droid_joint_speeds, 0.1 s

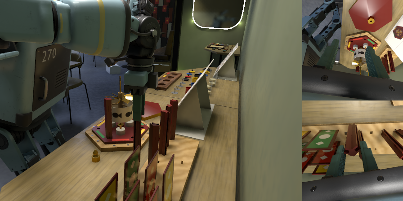R joints 115 53 -103 105 95 -85 -124, 461 -283 223, 1 -1 -100, 9 100 -1, 28. L joints 128 78 -103 110 -57 93 -74, 357 353 320, -13 -40 -91, 95 -32 1, 50. Torso joints 496. Base. Camera 533 -796 468, -7 93 -37, 99 10 4

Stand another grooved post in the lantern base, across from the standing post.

[-0.11, -0.52, 0.15, 0.24, -0.11, 0.04, -0.14, 1.00, -0.02, -0.01, -0.02, 0.00, -0.01, -0.02, 0.00, 0.54, 0.005, 0.000, 0.000, 0.00]
